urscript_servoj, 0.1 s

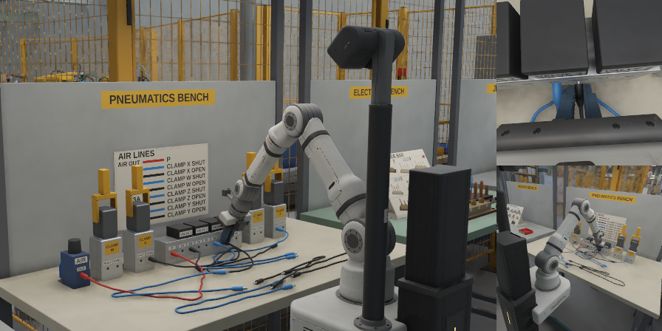R joints 5 37 101 15 13 -21, 714 -44 51, 50 1 -87, 4 -100 0, 13. Torso joints 479. Base. Camera -955 1321 633, 74 -65 -15, -66 -75 0
servoj([0.0864, 0.6518, 1.7596, 0.2610, 0.2215, -0.3633])
rq_move(226)
set_torso([0.479])
set_base([0.000, 0.000, 0.0000])

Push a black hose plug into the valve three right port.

servoj([0.0840, 0.6691, 1.7193, 0.2337, 0.2422, -0.3334])
rq_move(255)
